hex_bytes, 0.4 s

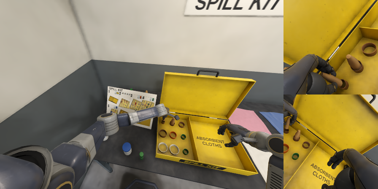R 428 501 210, 0 100 0, 17 0 98, 46, tips 14 16 124, 24 77 126, 7 77 126, -10 40 66, -22 39 60. L 185 661 451, 1 100 1, -50 1 -86, 11, tips 15 -33 124, 24 -60 126, 6 -58 125, -10 -43 56, -22 -41 51. Base. Head 10 42. Camera 754, 0 67 74, 100 0 0

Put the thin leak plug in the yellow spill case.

8008008008008008008698008008008008008008008008008008008008008008007F280A88482C81D7FDFFF800800800800800800800800800800800800800800800800800800800800
